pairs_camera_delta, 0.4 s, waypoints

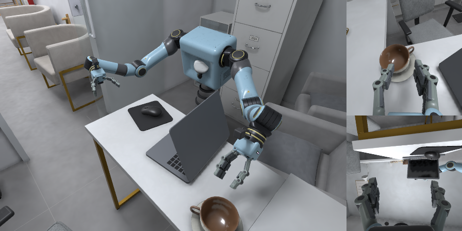R -338 -133 1078, 55 70 -46, 82 -36 45, 104. L 162 198 640, -57 82 -5, -57 -34 75, 46. Camera 1484, 1 -78 -63

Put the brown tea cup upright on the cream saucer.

R: position x=-1 y=+0 z=+0 rotation rx=+0.0 ry=+0.0 rz=+0.4 | L: position x=+10 y=-11 z=+1 rotation rx=+0.0 ry=+0.2 rz=+0.4
